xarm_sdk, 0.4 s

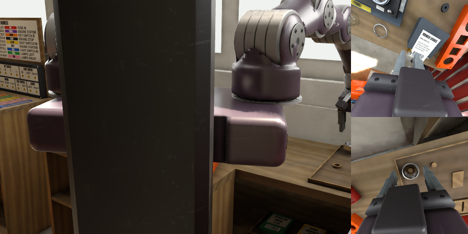R 602 -492 90, 24 -14 -96, -48 -88 1, 72. L 479 204 167, 1 0 -100, -16 -99 0, 24. Base. Camera -672 -167 470, 94 20 -27, 20 -98 -1
right.set_servo_cartesian([601.8, -491.8, 90.1, 179.7, -16.2, -28.5])
right.set_gripper_position(649)
left.set_servo_cartesian([478.8, 203.8, 166.7, -180.0, -0.7, -9.0])
left.set_gripper_position(219)
base.move(0.0, 0.0, 0.0)

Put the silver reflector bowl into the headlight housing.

right.set_servo_cartesian([600.7, -491.5, 77.6, 179.7, -16.2, -28.5])
left.set_servo_cartesian([479.0, 203.6, 166.8, -180.0, -0.8, -9.0])
left.set_gripper_position(201)
